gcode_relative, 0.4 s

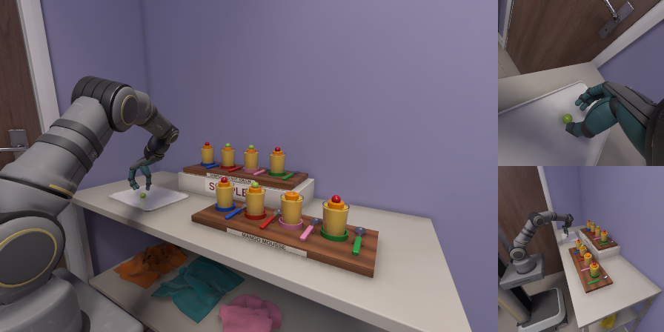R 461 312 45, 0 0 -100, -26 96 0, 33, tips 12 17 104, 20 62 105, 6 62 105. Base. Camera -1 -400 283, 84 50 -21, 52 -86 0

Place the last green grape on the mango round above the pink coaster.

G91 G1 X1.1 Y0.1 Z-14.8 A-0.1 B0.0 C-0.5 S26.7
M100 (thumb) 0.9 2.8 0.0
M100 (index) 0.0 -1.1 0.0
M100 (middle) -1.0 -0.1 0.0
